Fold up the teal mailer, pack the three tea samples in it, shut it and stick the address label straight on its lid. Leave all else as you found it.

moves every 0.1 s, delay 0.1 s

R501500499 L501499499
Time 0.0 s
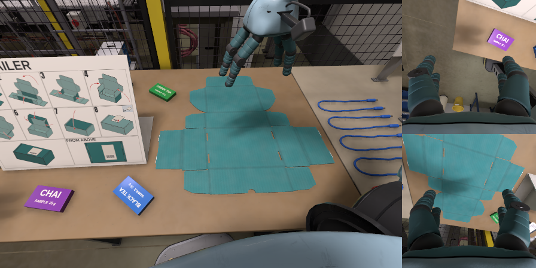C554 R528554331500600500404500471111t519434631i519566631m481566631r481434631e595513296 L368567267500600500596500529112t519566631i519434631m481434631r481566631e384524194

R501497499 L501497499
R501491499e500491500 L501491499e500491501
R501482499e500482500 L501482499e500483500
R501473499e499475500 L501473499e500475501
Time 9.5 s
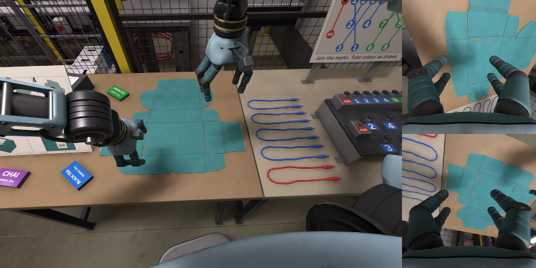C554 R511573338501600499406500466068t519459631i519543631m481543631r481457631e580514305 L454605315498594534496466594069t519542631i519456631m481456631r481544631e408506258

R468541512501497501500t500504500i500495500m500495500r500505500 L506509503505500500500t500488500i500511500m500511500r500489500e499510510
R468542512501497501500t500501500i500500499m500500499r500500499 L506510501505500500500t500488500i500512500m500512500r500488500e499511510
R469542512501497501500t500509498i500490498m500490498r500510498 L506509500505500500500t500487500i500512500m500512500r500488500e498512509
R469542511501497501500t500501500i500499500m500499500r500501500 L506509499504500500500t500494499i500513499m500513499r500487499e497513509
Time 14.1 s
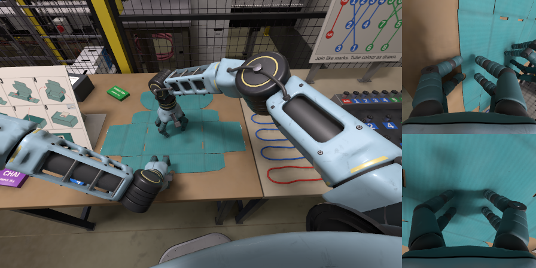C554 R471638356500600501411500454049t519467631i519532630m481532631r481467631e530553317 L467636311497582557497443582020t519518631i519482631m481482631r481518631e413539280

Ri500501501
Rm500501501
hold
hold
L499500508
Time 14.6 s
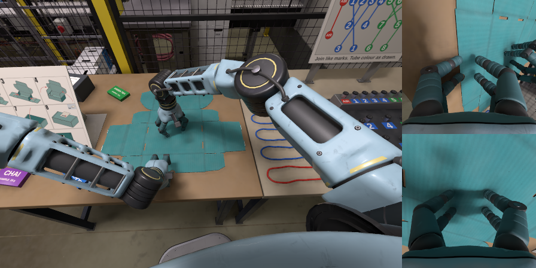C554 R471638357500600501411500454049t519467631i519532630m481532631r481467631e530554318 L467636312498582557496443582021t519518631i519481631m481481631r481518631e413539281

L499499512i500501501m500501501
Rm500502501 L499495512502499500500i500502501
Ri500502502 L499492510503499500500
L499489509i500506499m500506499
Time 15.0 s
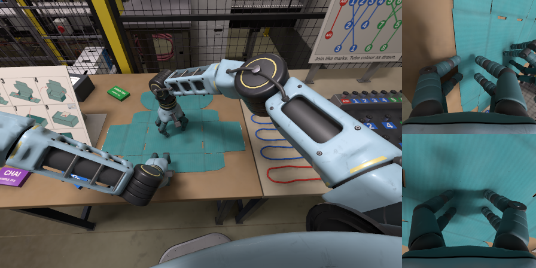C554 R471638357500600501411500454049t519467631i519532631m481532631r481467631e530554318 L467635313498583556496444582025t519518631i519477632m481477632r481518631e413538281

Rr500501500 L499486509i500510498m500509498e500489497
L499484510i500512497m500512497
L500482512i500514497m500514496
L500482515i500516496m500516496
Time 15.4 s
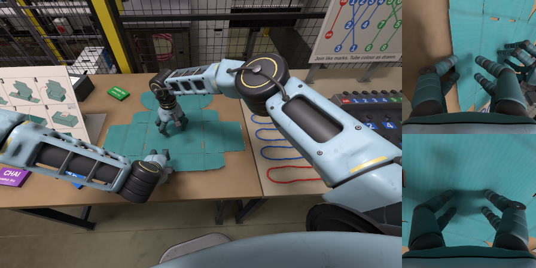C554 R471638357500600500411500454049t519467631i519533631m481533631r481467631e530554318 L467631314497582557496443582028t519518631i519474633m481473633r481518631e412535280

Rm500502501 L499482518i500517496m500517495
Rm500503501 L499483522500500500500i500519495m500519495
Ri500503501 L499485525497500500500m500517495
Rt500501501 L500487520492500500500i500499500m500499500e503484495
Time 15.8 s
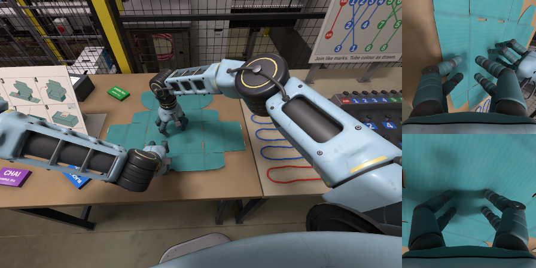C554 R471638356499600500411500454049t518467631i519532631m481532631r481467631e530554318 L467625318497582557496443582017t519518631i519485631m481485630r481518631e411530278

L500487516491500500500i500493502m500493502e503483495
L500484504493500499500i500492502e501483493
Rm500502500 L501483488
L501497470501500500500m500497501
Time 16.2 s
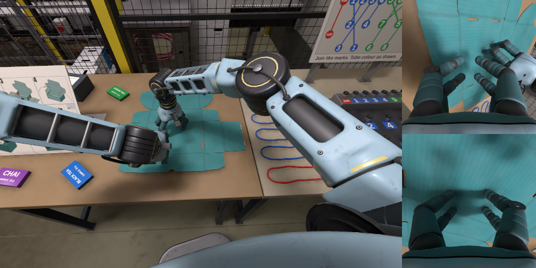C554 R471637356500600500411500454049t519468631i519533631m481533631r481468631e530553317 L467620323497587549496451587017t519518631i519485631m481485630r481518631e412525276

R500512498r500499500 L501515462504500500500
L501533469505500500500
Rt500499500 L501539483505500500500e509530516
L501530493e508523512
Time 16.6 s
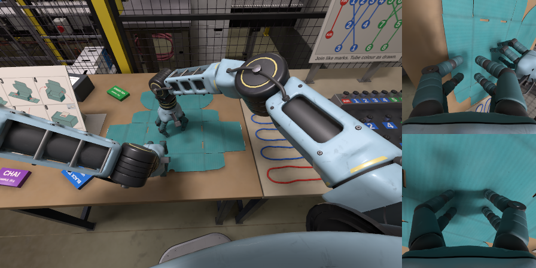C554 R471637356500600500411500454049t519467631i519533631m481533631r481467631e530553317 L467623313497585552495448585019t519518631i519483631m481482631r481518631e410527276

hold
Rt500500501
Rr500499501
hold
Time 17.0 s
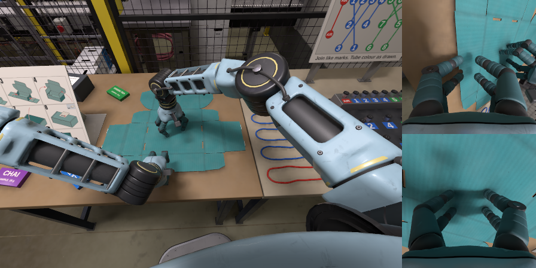C554 R471637356500600500411500454049t519467631i519533631m481533631r481467631e530553317 L467630311497584554496446584020t519518631i519483631m481482631r481518631e412532279

hold
hold
L500501502
Rm500503501 L500501503
Ri500503501 L500501503
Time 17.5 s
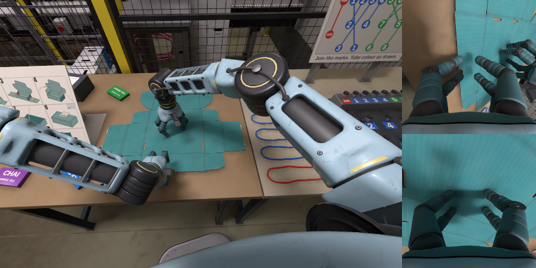C554 R471637356500600500411500454049t519467631i519533631m481533631r481467631e530553317 L467630311497584554496446584020t519518631i519483631m481482631r481518631e412532279

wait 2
Rt500499500
hold
L498502499501500500500
Rr500499500 L494507494503501500500
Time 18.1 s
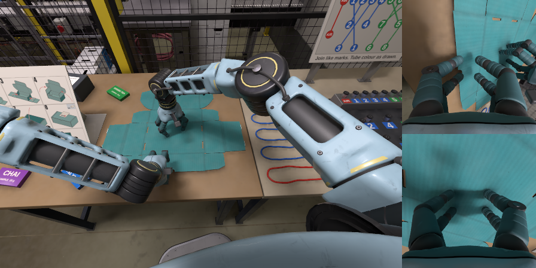C554 R471637356500600500411500454049t519467631i519533631m481533631r481467631e530553317 L467630311497584554496446584020t519518631i519483631m481482631r481518631e412532279

L492511491504501500500
L493515494
L496514501
L499510508
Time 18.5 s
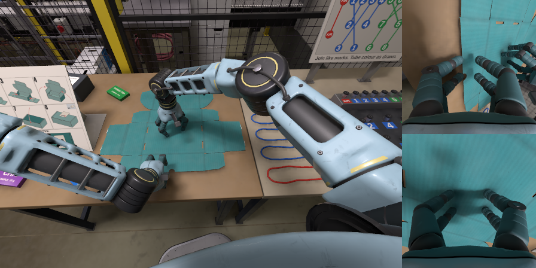C554 R471637356500600500411500454049t519467631i519533631m481533631r481467631e530553317 L465633309498582557496443582020t519518631i519483631m481482631r481518631e411536279

Ri500504502 L500505511
L500502513
L500499513e497502499
Ri500504501 L499495514502500500500m500502500e493503497
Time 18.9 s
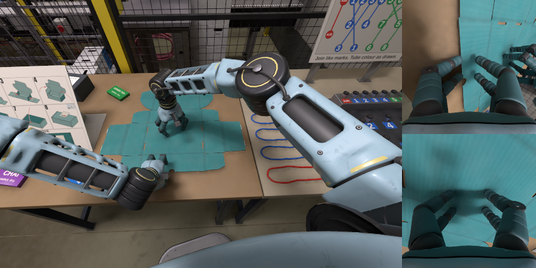C554 R471637356500600500411500454049t519467631i519533631m481533631r481467631e530553318 L465635312498582557496443582022t519518631i519480631m481480631r481518631e411538280

L499492513e492502496
Rt500500501i500505501 L499489512i500507499m500508499
L500487511i500511498m500511498
L500485512i500513498m500513497
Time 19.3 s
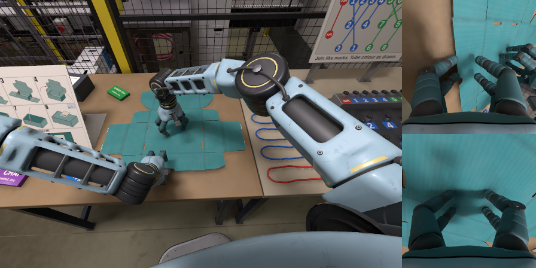C554 R471637357499600500411500454049t519466631i519532631m481533631r481466631e530553318 L465633314498582557497443582029t519518631i519473632m481473633r481518631e409537279

L500484514i500515497m500515496
Rr500501500 L500483516i500516497m500516496
Ri500506501 L499484519501500501500i500517496m500517496
Rm500503500 L499485522499500501500i500516496m500517496
